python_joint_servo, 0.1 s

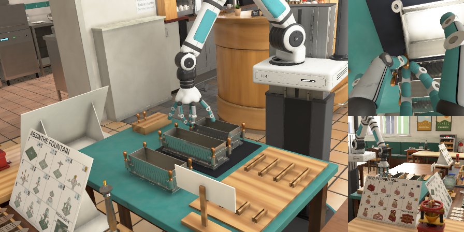R joints 32 29 118 0 32 -55, 450 -242 932, 1 0 -100, 92 38 1, 7, tips 0 -11 146, 89 -29 145, 7 9 146, -7 9 146, -96 -31 142. Torso joints 745. Base. Camera 1520 599 1497, -70 -61 -37, -62 78 -9
arm.servo_j([0.559, 0.503, 2.067, 0.008, 0.565, -0.959])
arm.gripper.move(0.007)
arm.move_thumb(0.000, -0.011, 0.146)
arm.move_index(0.089, -0.029, 0.145)
arm.move_middle(0.007, 0.009, 0.146)
arm.move_ring(-0.007, 0.009, 0.146)
arm.move_little(-0.096, -0.031, 0.142)
torso.move(0.745)
base.move(0.000, 0.000, 0.000)

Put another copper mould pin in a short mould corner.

arm.servo_j([0.560, 0.502, 2.067, 0.009, 0.563, -0.960])
arm.gripper.move(0.006)
arm.move_thumb(0.000, 0.010, 0.131)
arm.move_middle(-0.005, -0.008, 0.132)
arm.move_ring(0.006, -0.007, 0.133)
